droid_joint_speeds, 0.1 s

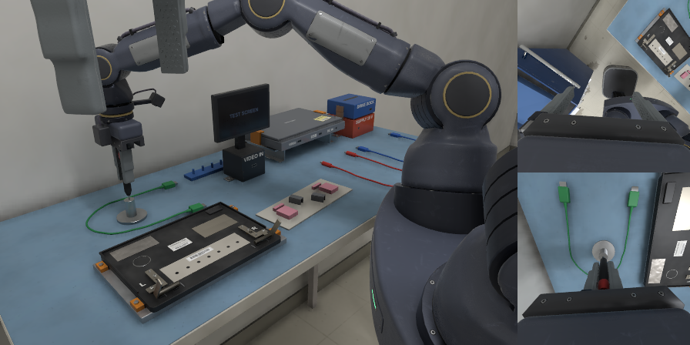R joints -6 65 -7 44 -15 72 -48, 667 -182 101, 2 0 -100, -83 56 -2, 15. L joints -8 0 5 89 -20 95 12, 366 255 391, 0 0 -100, 0 -100 0, 110. Torso joints 570. Base. Camera 230 501 435, 20 -89 -40, -98 -21 -2

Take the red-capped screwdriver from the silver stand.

[-0.06, -0.12, 0.01, -0.10, 0.00, 0.23, -0.01, 1.00, 0.00, 0.00, 0.00, 0.00, 0.00, 0.00, 0.00, 0.00, 0.000, 0.000, 0.000, 0.00]
